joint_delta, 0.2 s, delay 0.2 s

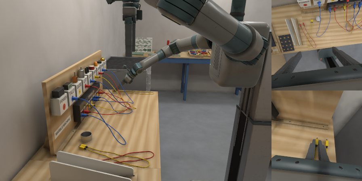R joints 62 64 -92 80 46 -22 47, 737 -550 30, 71 0 -71, 0 -100 0, 12. L joints 116 44 -88 107 -66 103 -114, 533 226 456, 0 0 -100, 0 -100 0, 128. Torso joints 786. Base. Camera 439 1114 583, 8 -95 -31, -100 -8 1

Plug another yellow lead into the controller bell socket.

R598599496654567398457488 B500500500
